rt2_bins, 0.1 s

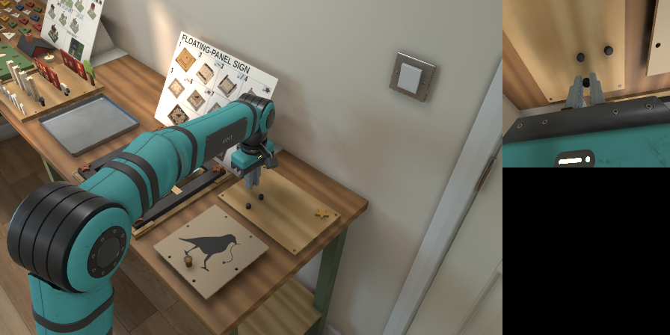R 507 -539 850, 0 1 -100, -35 94 1, 13. Base. Camera -246 -197 1642, 68 -31 -67, -41 -91 0

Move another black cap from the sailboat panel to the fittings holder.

0 128 128 124 127 128 128 255 128 128 128
